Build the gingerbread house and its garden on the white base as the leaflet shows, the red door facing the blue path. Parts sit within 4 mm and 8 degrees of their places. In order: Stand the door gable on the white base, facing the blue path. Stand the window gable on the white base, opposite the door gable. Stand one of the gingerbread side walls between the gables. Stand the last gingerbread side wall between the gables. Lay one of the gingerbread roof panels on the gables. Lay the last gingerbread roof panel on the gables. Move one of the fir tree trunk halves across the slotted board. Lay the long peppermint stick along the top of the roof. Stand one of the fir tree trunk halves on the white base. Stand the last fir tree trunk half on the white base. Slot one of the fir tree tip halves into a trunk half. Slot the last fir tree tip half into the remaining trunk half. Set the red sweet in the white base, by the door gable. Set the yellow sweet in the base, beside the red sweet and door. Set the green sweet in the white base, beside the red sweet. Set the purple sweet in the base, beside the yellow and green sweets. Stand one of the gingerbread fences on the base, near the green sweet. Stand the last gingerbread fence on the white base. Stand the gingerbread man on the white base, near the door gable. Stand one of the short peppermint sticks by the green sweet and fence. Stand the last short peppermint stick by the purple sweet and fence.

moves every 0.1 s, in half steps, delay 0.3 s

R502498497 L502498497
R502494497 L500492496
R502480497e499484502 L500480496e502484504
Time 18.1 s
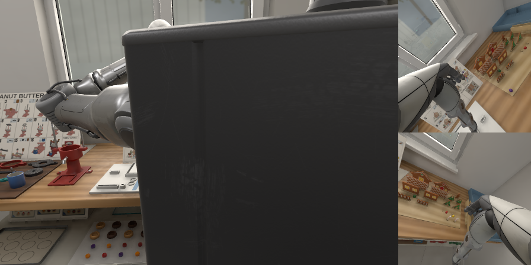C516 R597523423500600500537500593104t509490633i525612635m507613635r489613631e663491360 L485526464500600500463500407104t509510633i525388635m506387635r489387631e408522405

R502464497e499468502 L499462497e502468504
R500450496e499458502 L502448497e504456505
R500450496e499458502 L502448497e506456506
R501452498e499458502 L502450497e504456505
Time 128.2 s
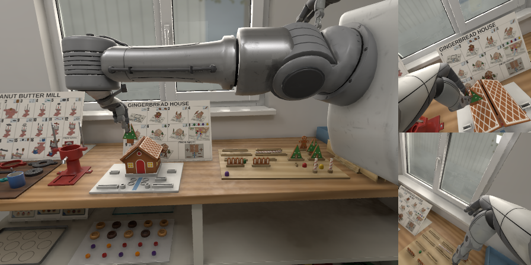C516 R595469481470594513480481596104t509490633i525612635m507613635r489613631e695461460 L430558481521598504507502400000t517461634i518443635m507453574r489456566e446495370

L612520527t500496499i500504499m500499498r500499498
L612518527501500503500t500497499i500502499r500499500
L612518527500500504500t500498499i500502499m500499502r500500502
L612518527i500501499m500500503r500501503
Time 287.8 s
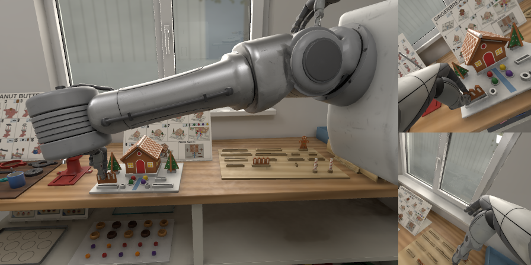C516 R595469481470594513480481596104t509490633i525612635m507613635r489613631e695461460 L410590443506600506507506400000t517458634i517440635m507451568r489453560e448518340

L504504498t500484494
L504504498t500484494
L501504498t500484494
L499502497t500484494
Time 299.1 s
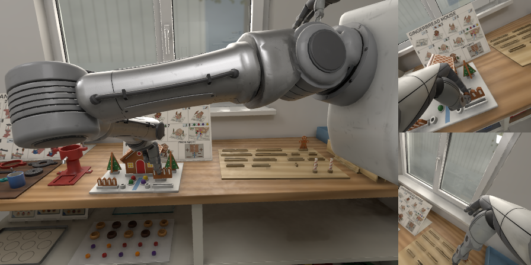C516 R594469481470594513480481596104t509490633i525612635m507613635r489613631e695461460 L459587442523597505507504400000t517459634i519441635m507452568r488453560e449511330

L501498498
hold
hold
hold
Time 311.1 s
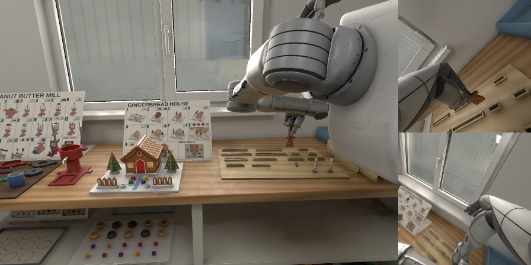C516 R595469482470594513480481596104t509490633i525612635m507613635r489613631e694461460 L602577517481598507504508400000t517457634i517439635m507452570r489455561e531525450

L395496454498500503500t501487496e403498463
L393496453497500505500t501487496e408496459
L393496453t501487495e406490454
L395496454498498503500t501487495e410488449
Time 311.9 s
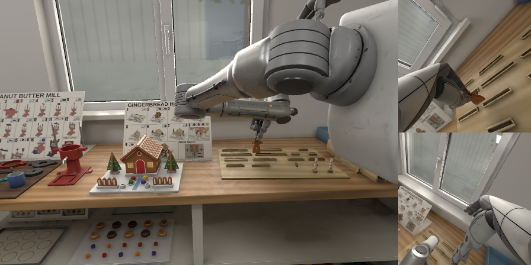C516 R595469481470594513480481596104t509490633i525612635m507613635r489613631e695461460 L558576497477597507504508400000t517457634i517439635m507451568r489453560e488525434

L397496455498500503500t501487495e425470423
L398496453t501487495e431466420
L398496453498498503500t501487495e436464416
L399496454t501487495e443462412
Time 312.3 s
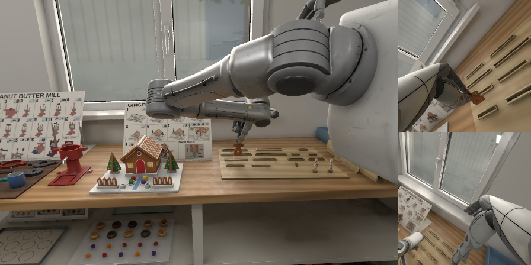C516 R595469481470594513480481596104t509490633i525612635m507613635r489613631e695461460 L536576488476597507505508400000t517457634i517439635m507451568r489453560e470520419

L399496454501500503500t501487495e449456409
L399496454501500503500t501487495e456452409
L399496454t501487495e464448409
L399494454501498503500t501487495
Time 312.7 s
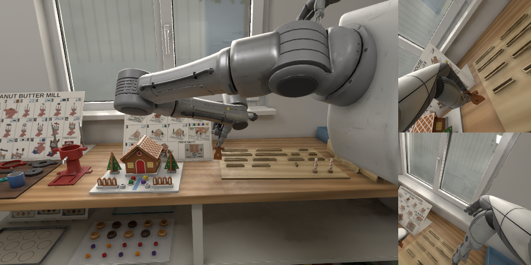C516 R595469481470594513480481596104t509490633i525612635m507613635r489613631e695461460 L514575478474596506505508400000t517457634i517439635m507451568r489453560e456512400

L399494454500498504500t501487495
L399496454t501487496
L401498455499500502500t501487496
L404502457501500503500t501487495
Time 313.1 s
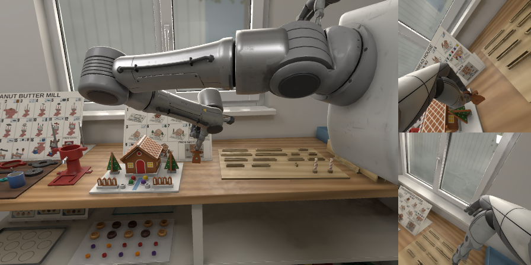C516 R595469481470594513480481596104t509490633i525612635m507613635r489613631e695461460 L492574468472596506505508400000t517457634i517439635m507451568r489453560e447501379

L419508464t501487495
L437514469t501487495
L464520483t501487495
L488522493t501487495
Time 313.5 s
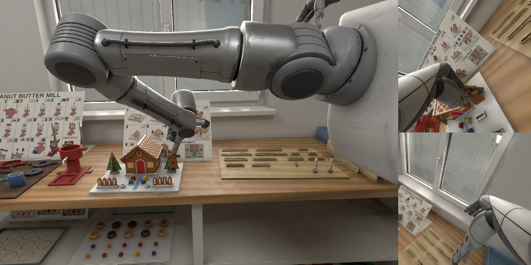C516 R595469481470594513480481596104t509490633i525612635m507613635r489613631e695461460 L470574459470595506505508400000t517457634i517439635m507451568r489453560e445489362

L501516498t501487495
L503508499t501487495
Lt501487495
Lt501487495
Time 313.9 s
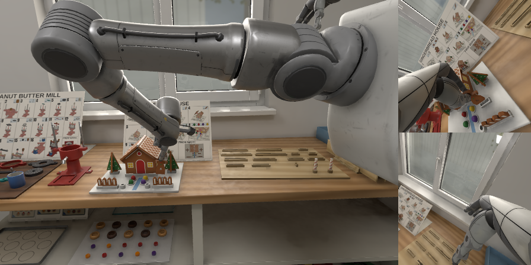C516 R595469481470594513480481596104t509490633i525612635m507613635r489613631e695461460 L461579455470595506505508400000t517457634i517439635m507451568r489453560e445487357

Lt501487495
Lt501487495
L503498499499500502500t501487495
Lt501487496
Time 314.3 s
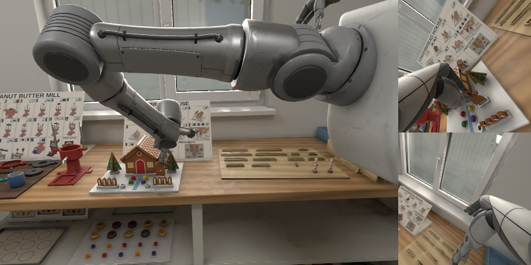C516 R595469481470594513480481596104t509490633i525612635m507613635r489613631e695461460 L461580455470595506505508400000t517457634i517439635m507451568r489453560e445488357

L502498497502502501500t501487496
L501500494504506500500t501487495
L502502492506508501500t501487495
L504502493503508502500t501487495
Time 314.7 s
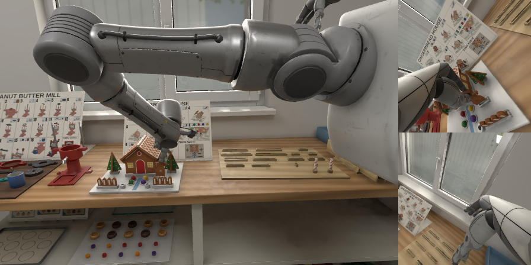C516 R595469481470594513480481596104t509490633i525612635m507613635r489613631e695461460 L461580455469595506505508400000t517457634i517439635m507451568r489453560e445489358

L503502495502504501500t501487495
L502506497t501487495
L503506499t501487495
L505504499t501487495
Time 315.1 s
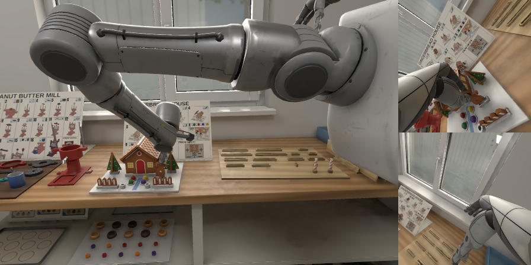C516 R595469481470594513480481596104t509490633i525612635m507613635r489613631e695461460 L461581454469594510500511401000t517457634i517439635m507451568r489453560e445488356

L504504498500500496500t501487496
L498504496501500491500t501487496
L489504498501500487500t501487495
L487506499500500484500t501487495
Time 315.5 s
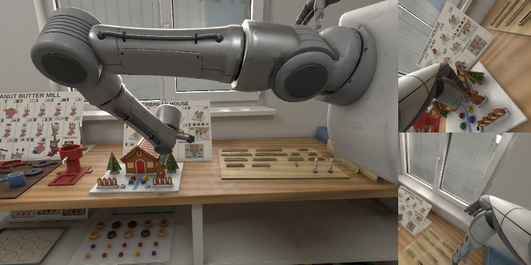C516 R595469481470594513480481596104t509490633i525612635m507613635r489613631e695461460 L461583454470595510500511401000t517457634i517439635m507451568r489453560e445489356

L489504498499500486500t501487495
L494502499501500491500t501488495
L499500497500500496500t501488495
L499500497t501487495
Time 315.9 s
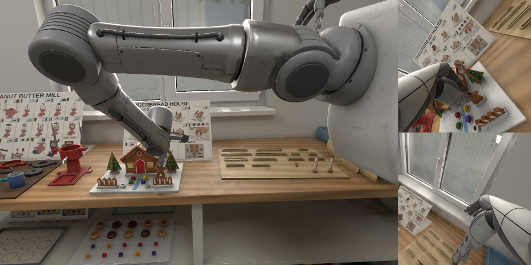C516 R595469481470594513480481596104t509490633i525612635m507613635r489613631e695461460 L459585454479597510501511401000t517457634i517439635m507451568r489453560e445489355

L501498498t501487496
Lt501487496
Lt501487496
Lt501487495
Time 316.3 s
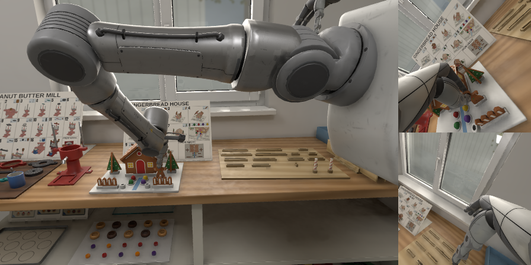C516 R595469481470594513480481596104t509490633i525612635m507613635r489613631e695461460 L458585454482598510501511401000t517457634i517439635m507451568r489453560e445488354

Lt501487495
L505496499t501487495
Lt501487495
L505498499t501487495
Lt501487495
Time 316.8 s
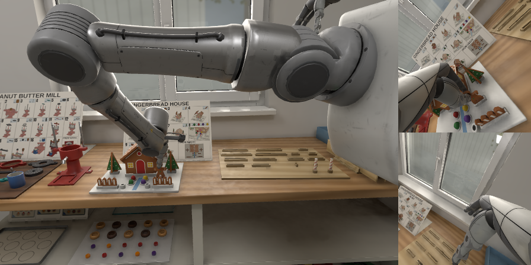C516 R595469481470594513480481596104t509490633i525612635m507613635r489613631e695461460 L459585454482598510501511401000t517457634i517439635m507451568r489453560e445489354

Lt501487495
Lt501489496i502512496
Lt500495498i501505498
L501500498t500501500i500499500
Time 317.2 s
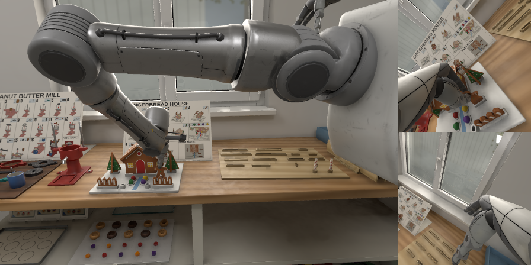C516 R595469481470594513480481596104t509490633i525612635m507613635r489613631e695461460 L459585454482598510501511401000t517457634i517439635m507451568r489453560e445489355

hold
Li500499500e500500507
Lt500501500
Lt500502500i500498500
L502496497t499507500i499494500m500500502r500501502
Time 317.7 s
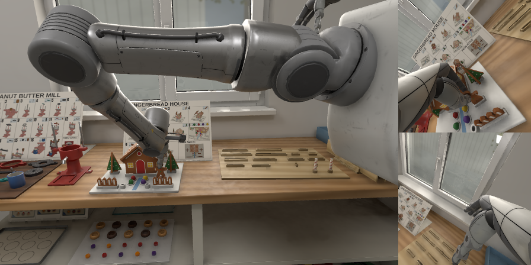C516 R595469481470594513480481596104t509490633i525612635m507613635r489613631e695461460 L459585454482598510501511401000t517458634i517437635m507451568r489453560e445489355

L502492497t498511500i499490500m500499504r500502505
L505484496t498511500i499490500m499501507r500503507
L508474495i500495500m499503506r500502507
L508462495m499502506r500501505
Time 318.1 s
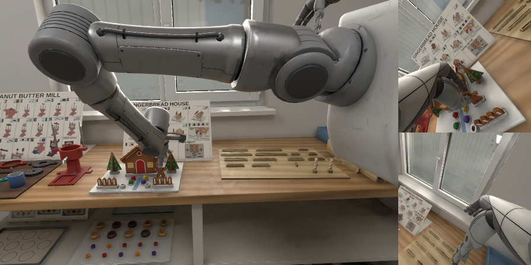C516 R595469481470594513480481596104t509490633i525612635m507613635r489613631e695461460 L459585454482598510501511401004t516462634i517433635m507451569r489454561e445488355

L508452495m500501504r500500504
L508460495t500501500
Lm500500502
Lm500499502
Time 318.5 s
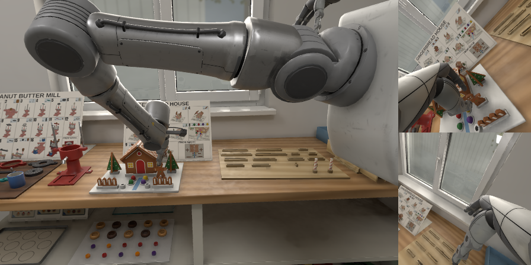C516 R595469481470594513480481596104t509490633i525612635m507613635r489613631e695461460 L460579454482598511501511401015t515471634i517426635m507454577r489457569e446485354

hold
hold
hold
Li499499500
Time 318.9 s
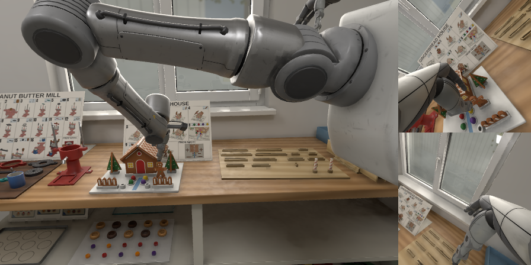C516 R595469481470594513480481596104t509490633i525612635m507613635r489613631e695461460 L461576453482598510501511401016t515472634i517426635m507453579r489457571e446481352

Lt499506502i500492502m500500507
Lt497518502i502481502m498492529
L501498498t495529501i506471501m498465549
Lt495531498i506471498m498446545
Lt497522497i507481498m501444526
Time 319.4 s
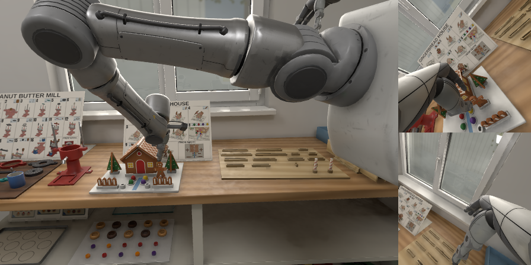C516 R595469481470594513480481596104t509490633i525612635m507613635r489613631e695461460 L461576453482598510501511401018t515473634i516424636m507453581r489457571e446481352

Li504491498m503467506
Lm502484500
hold
L504492498t500498500i500501500m500503500
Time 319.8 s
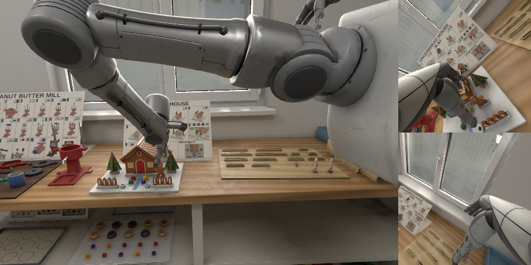C516 R595469481470594513480481596104t509490633i525612635m507613635r489613631e695461460 L460576453482598510501511401093t509506634i523390636m505403635r489457571e446481352

L510480499500504500500t501494500i500505500m500509500
L525470501500508500500t501491501i500509500m500512500
L555468502498518499500t502490500i501510500m500512500
L581474504497528498500t502489500i501510500m500511500
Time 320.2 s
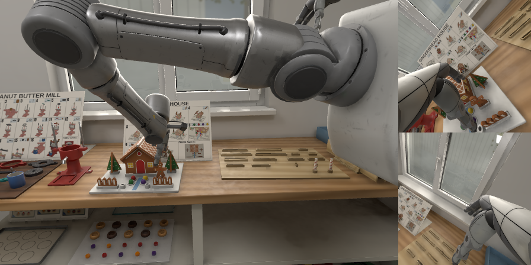C516 R595469481470594513480481596104t509490633i525612635m507613635r489613631e695461460 L461575453482598510501511401104t509510633i525388635m507389635r489457571e446481352

L596484503496536500500t502489500i500510500m500511500
L602492505496538500500t502489500i500511500m500511500
L604498506497536498500t502489500i500511500m500511500
L604502506497536498500t502489500i500511500m500511500e496526546
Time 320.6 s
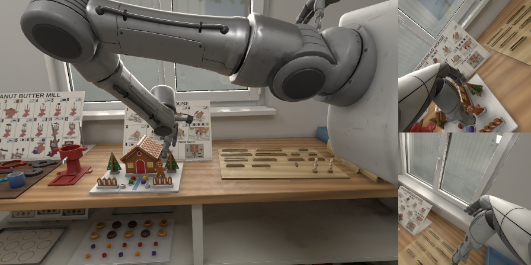C516 R595469481470594513480481596104t509490633i525612635m507613635r489613631e695461460 L471570454484598511489510401079t511498634i526400635m506404635r489457571e447479352

L604504506497538498500t502490500i500511500m500511500e498524555
L603502507497538498500t501491501i500511500m500505500
L602502505495536497500t501492501i500505500m500505500
L604502506495536497500t500498500i500505500
